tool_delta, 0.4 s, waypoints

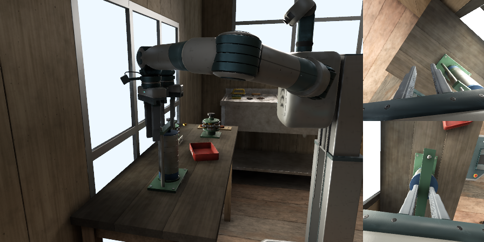R -62 270 1087, 0 100 0, 97 0 -24, 30. L -100 257 876, 0 100 0, -51 0 86, 40. Base. Camera 1323, 0 23 97, 100 1 0

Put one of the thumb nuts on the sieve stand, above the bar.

R500500501500500500515 L500500500500500500500 B500500500
